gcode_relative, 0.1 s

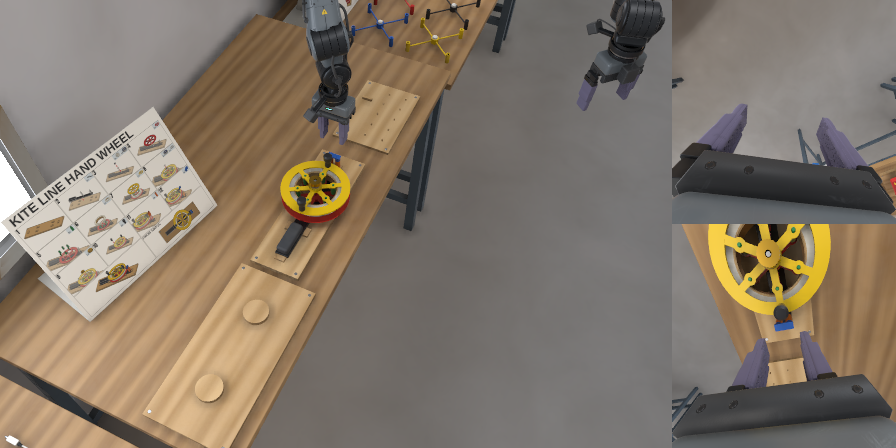R 214 -573 954, 1 -1 -100, -71 -70 0, 43. L 462 -18 1117, 0 0 -100, 0 100 0, 94. Base. Camera 1260 -938 2097, -55 20 -81, 34 94 0

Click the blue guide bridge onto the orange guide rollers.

T1 G91 G1 X0.2 Y0.1 Z7.9 A0.0 B0.0 C0.0 S42.6
